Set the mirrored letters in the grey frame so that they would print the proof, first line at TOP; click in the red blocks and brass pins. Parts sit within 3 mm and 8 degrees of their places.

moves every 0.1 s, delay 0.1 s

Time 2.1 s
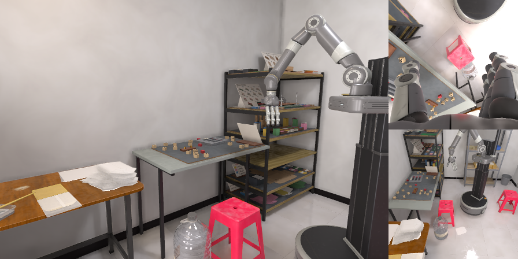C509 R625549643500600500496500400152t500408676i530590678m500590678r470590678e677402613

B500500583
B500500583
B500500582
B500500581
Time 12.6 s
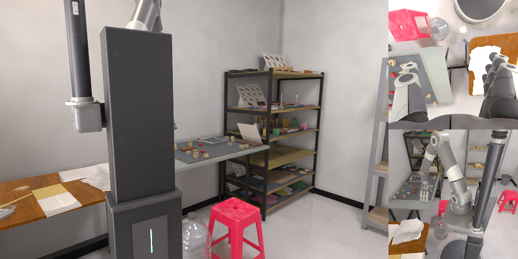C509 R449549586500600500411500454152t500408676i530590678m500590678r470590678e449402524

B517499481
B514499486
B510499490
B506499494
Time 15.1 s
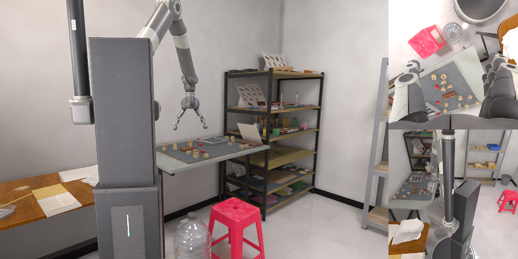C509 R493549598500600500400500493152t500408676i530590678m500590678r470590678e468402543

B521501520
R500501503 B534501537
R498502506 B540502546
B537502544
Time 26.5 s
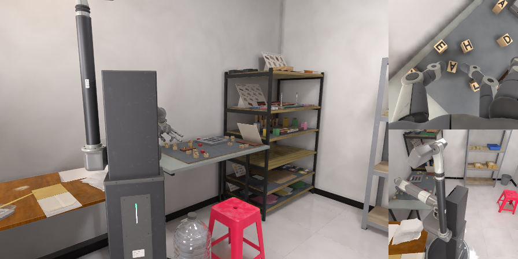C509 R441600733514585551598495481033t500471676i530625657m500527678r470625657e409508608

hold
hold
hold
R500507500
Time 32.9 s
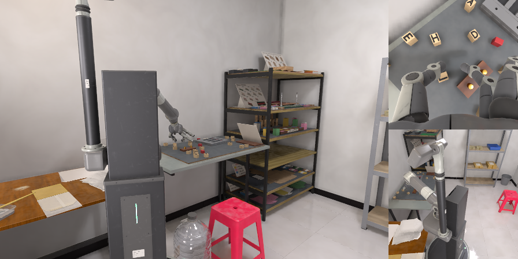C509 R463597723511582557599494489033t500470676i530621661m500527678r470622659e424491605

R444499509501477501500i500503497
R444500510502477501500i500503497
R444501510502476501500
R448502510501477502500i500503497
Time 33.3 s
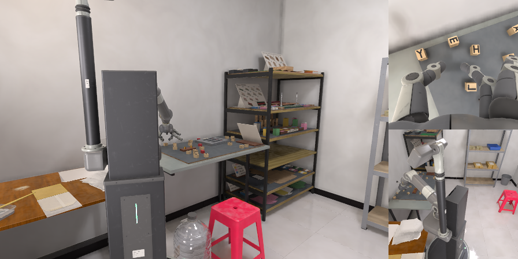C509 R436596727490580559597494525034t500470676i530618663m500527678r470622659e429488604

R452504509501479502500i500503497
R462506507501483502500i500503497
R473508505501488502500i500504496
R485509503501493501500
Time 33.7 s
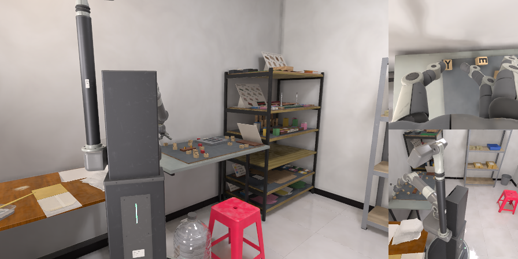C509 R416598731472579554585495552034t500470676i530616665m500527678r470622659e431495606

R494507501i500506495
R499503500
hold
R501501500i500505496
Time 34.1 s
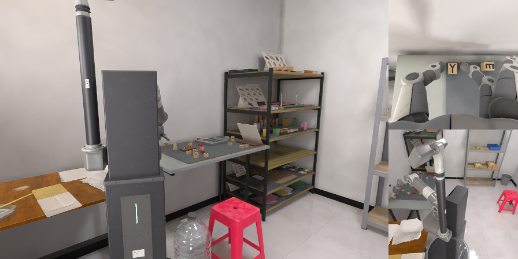C509 R413600732469579554583495555034t500470676i530618663m500527678r470622659e432499607

Ri500505496
Ri500505496
R500504500i500504496
R501510500i500503497
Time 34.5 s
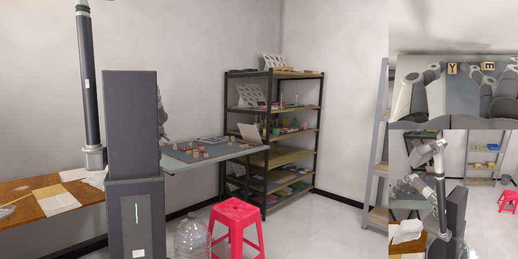C509 R413601732469578554583495555034t500470676i530622659m500527678r470622659e432500608

R501515500499499500500
R500516500
R500514500
R500510500
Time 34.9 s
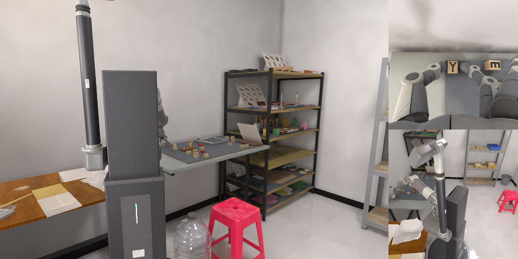C509 R414607732469579553583495556034t500470676i530624657m500527678r470622659e432504609

R500506500
hold
hold
hold
hold
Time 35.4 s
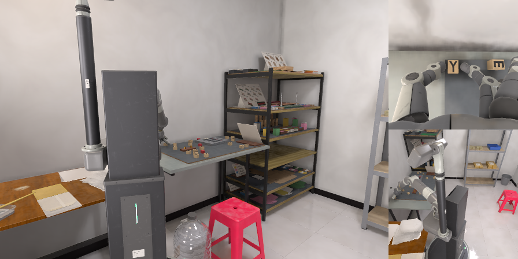C509 R414609732469579553583495556034t500470676i530625657m500527678r470622659e433506609

Rt500504500m500495500r500502498
Rt500505500
Rt500505500m500495500
Rt500505500m500495500r500503497
Rt500501500m500498500
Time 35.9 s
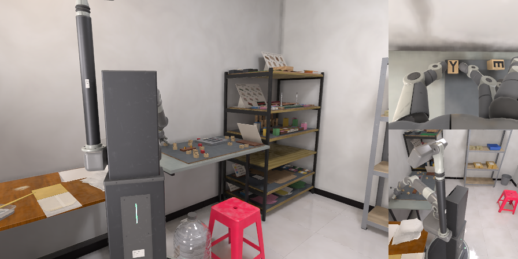C509 R414609732469579553583495556025t500474676i530625657m500523678r470621660e433506609

Rt500503499i500496504m500495498r500501499
Ri500493506m500495498r500499501
R500496500t500504499i500493506m500494498r500497502
R503491499i500495504r500498502
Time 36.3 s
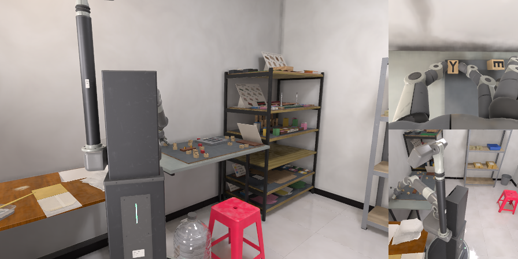C509 R414609732469579553583495556022t500476676i530619662m500521678r470619662e433505609

R513482498500503500500i500495504r500498502
R526476496500505500500i500495503r500496503
R541476495500508500500i500496503r500498501e511475491
R553483493500510500500i500497502e515479492
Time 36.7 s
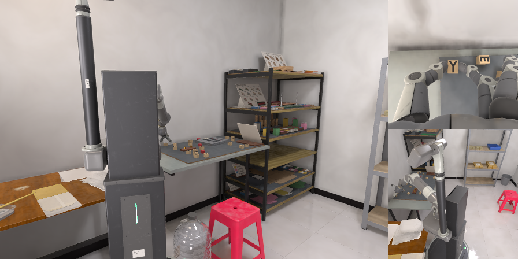C509 R422601731472579555586495551022t500476676i530613666m500521678r470614666e435499607

R558490492500511500500i500496503e519484493
R559493492500511500500i500497502e519488493
R559495492500511500500
R559496493500512500500
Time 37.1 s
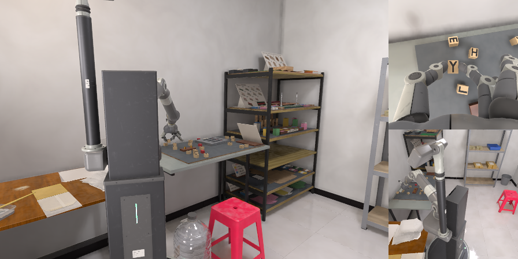C509 R448596727482579559593495536022t500476676i530610668m500521678r470610669e442491604

R559499492499512500500
R558500492500511500500
R559500493500511499500
R559501492500512499500
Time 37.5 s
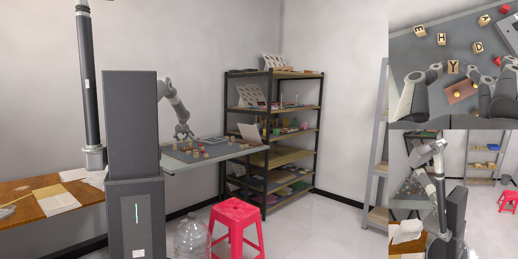C509 R475596724492579561598495519022t500476676i530610669m500521678r470610669e451490602

R558503493500512500500
R559503493500512500500
R559504492500512500500
R558506492500511499500
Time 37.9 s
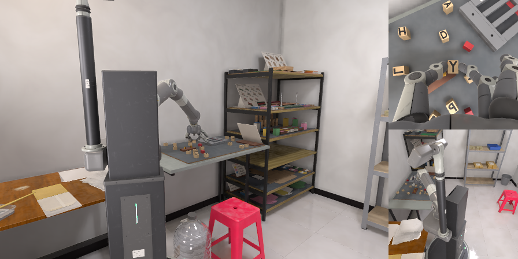C509 R501597720503579561600496500022t500476676i530610669m500521678r470610669e458494601

R558508493500511499500
R556511494500511500500
R549515494501510499500
R538517495501508499500
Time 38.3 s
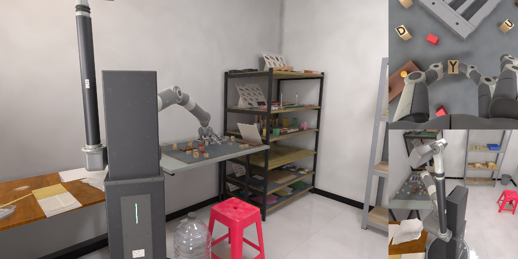C509 R527601717513579560599496484022t500476676i530610669m500521678r470610669e465504601

R522514498501505499500
R508510500
R500507500
R499507500
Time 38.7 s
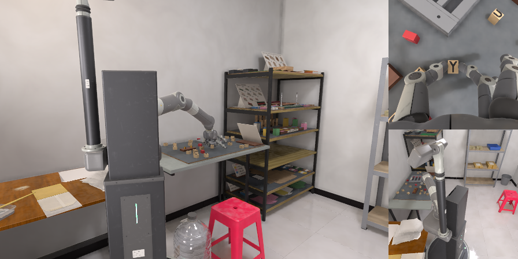C509 R535607716517579559597495478022t500476676i530610669m500521678r470610669e470513601

R500506500
R500504500
R500501500
hold
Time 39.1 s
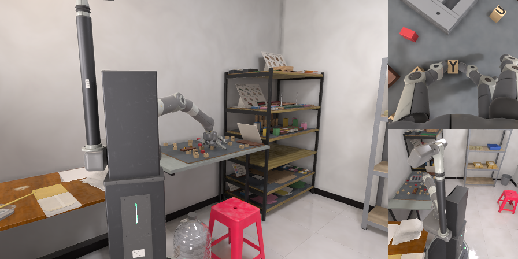C509 R535609716518578559597495478022t500476676i530610669m500521678r470610669e470515602

hold
Rt500502499m500497499r500503498
Rt500499500m500499500r500501500
Rt500498500m500502500
Rt500497500m500503500
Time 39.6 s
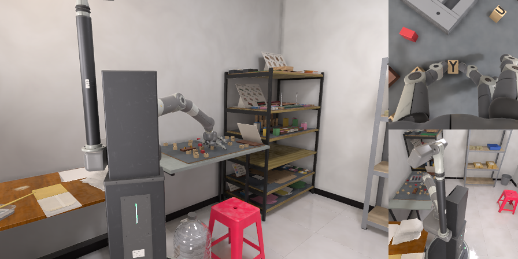C509 R535609716518578559597495478023t500476676i530610669m500521678r470611668e470515602

Rt500496500m500504500r500498501
Rt500496500i500501499m500504500
Ri500508495r500508494
Ri500511492m500502500r500512491
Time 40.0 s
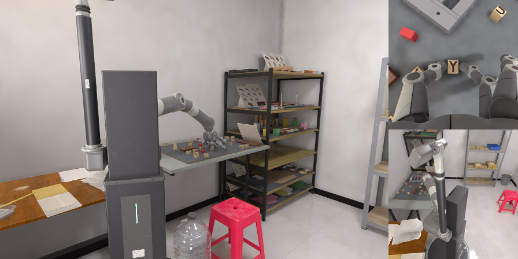C509 R535609716518578559597495478030t500472676i530610668m500525678r470609669e470515602

Ri500511492r500512490
Ri500507494r500508493
R500498500i500504496r500505496
R500494500i500503497
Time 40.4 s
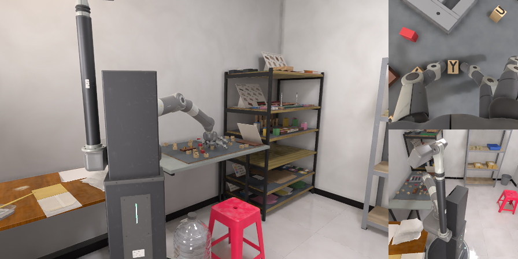C509 R535609716518578559597495478033t500470676i530622660m500527678r470621660e470515602

R492487502500499500500i500505496r500501499
R480479506500497500500i500503497
R465477511501494500500i500504496r500501499
R451483516502491499500i500502498r500504496
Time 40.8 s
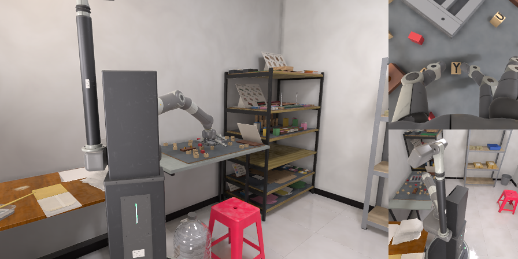C509 R531604717516578560598495480033t500470676i530623658m500527678r470622659e468509602

R445490518502489499500
R442494519502489499500
R442495519502489499500
R441496519502489499500r500503498
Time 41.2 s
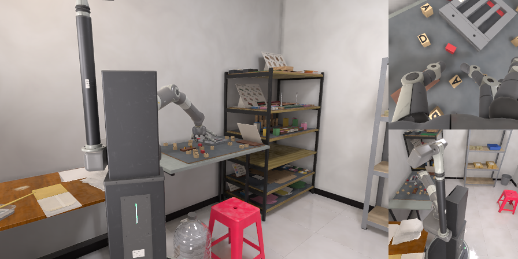C509 R508598725508576565600493495034t500470676i530625656m500527678r470622659e460501603

R442497520502489499500
R443498519503489500500
R443499519503489500500
R443499519503489500500
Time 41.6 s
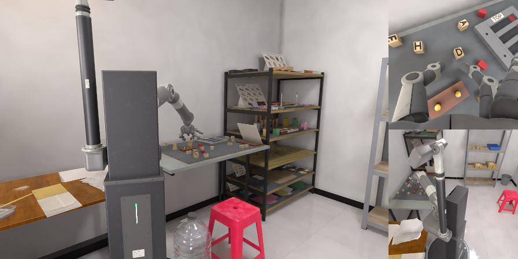C509 R481597734498574568599492512034t500470676i530625656m500527678r470624657e453500605

R442501520502489500500
R443502519502489500500
R445503518503490501500
R451504517503491501500
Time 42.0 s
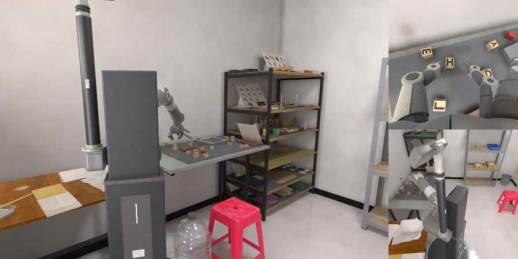C509 R456597743487571569596490528034t500470676i530625656m500527678r470625657e446506608

R460505514502492500500
R471508510502495500500
R484508505502497501500
R494506502
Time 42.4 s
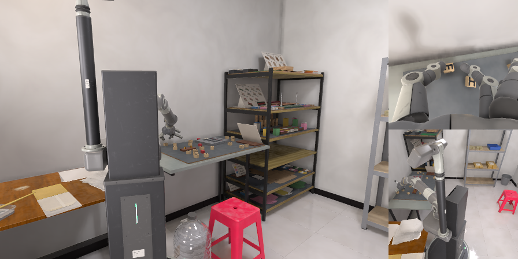C509 R437599749479569569592489538034t500470676i530625656m500527678r470625657e440515610

R500503501
R500501500500500500500
hold
hold
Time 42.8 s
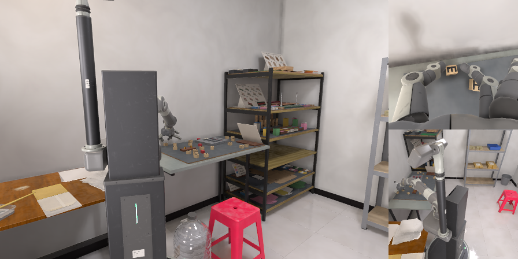C509 R436601750478569569591490539034t500470676i530625656m500527678r470625657e440518610

R500507500t500497500m500503500
R500513500
R500517500m500503500
R500515500
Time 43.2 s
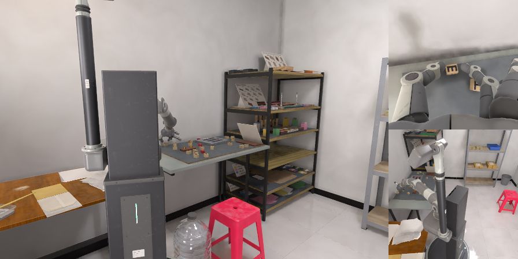C509 R436605750478569569591490539038t500468676i530625656m500529678r470625657e440522611

R500512500
R500508500
R500504500
hold
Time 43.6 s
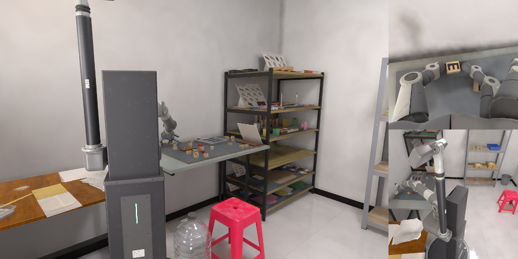C509 R436610750478569569591490539040t500467676i530625656m500530678r470625657e440525611

hold
Rt500505500m500495500
hold
Rt500505500m500494500
Rt500505500m500495500
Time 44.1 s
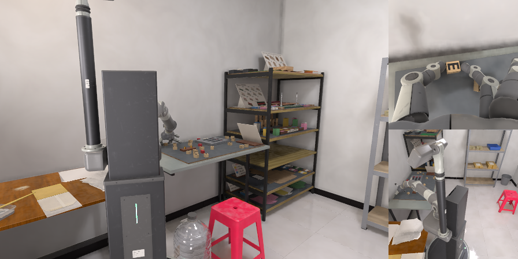C509 R436610750478569569591490539034t500470676i530625656m500527678r470625657e440525611

Rt500503499i500497502m500495498r500498502
Rt500503499i500493506m500495498r500493506
Rt500505499i500493506m500493498r500493506
R501496500i500493505m500494499r500492506
